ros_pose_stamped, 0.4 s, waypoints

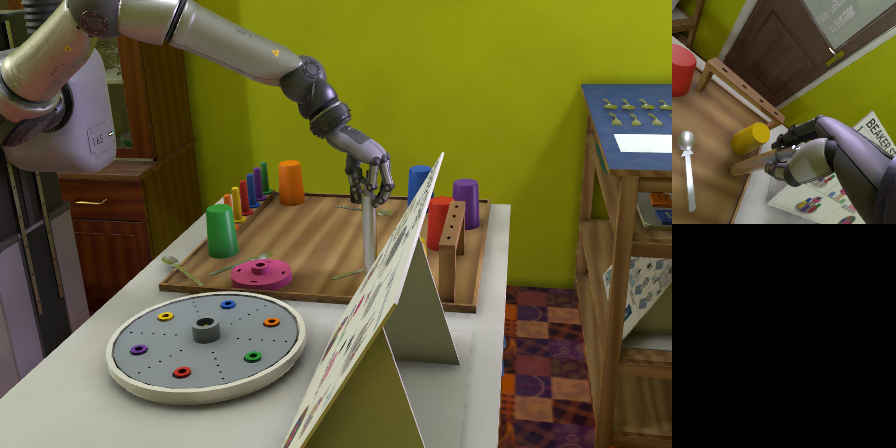R 643 -137 959, 0 0 -100, 97 -26 0, 15, tips 12 24 105, 20 51 106, 5 53 105, -8 34 52. Base. Camera 859 -1178 1336, -23 90 -37, 97 23 -4
pose: {position: {x: 0.6430, y: -0.1367, z: 0.9585}, orientation: {x: 0.794, y: 0.608, z: -0.001, w: 0.001}}
gripper: {position: 0.0149}
thumb: {thumb_x: 0.0122, thumb_y: 0.0243, thumb_z: 0.1045}
index: {index_x: 0.0203, index_y: 0.0509, index_z: 0.1058}
middle: {middle_x: 0.0052, middle_y: 0.0527, middle_z: 0.1048}
ring: {ring_x: -0.0085, ring_y: 0.0338, ring_z: 0.0516}
base: {forward: 0.0000, left: 0.0000, turn_left: 0.000}

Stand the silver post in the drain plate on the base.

pose: {position: {x: 0.6244, y: -0.1664, z: 1.0051}, orientation: {x: 0.713, y: 0.701, z: -0.002, w: 0.001}}
gripper: {position: 0.0003}
thumb: {thumb_x: 0.0152, thumb_y: 0.0443, thumb_z: 0.0975}
index: {index_x: 0.0183, index_y: 0.0388, index_z: 0.1018}
middle: {middle_x: 0.0052, middle_y: 0.0447, middle_z: 0.1018}
ring: {ring_x: -0.0084, ring_y: 0.0348, ring_z: 0.0484}
base: {forward: -0.0002, left: -0.0001, turn_left: 0.000}
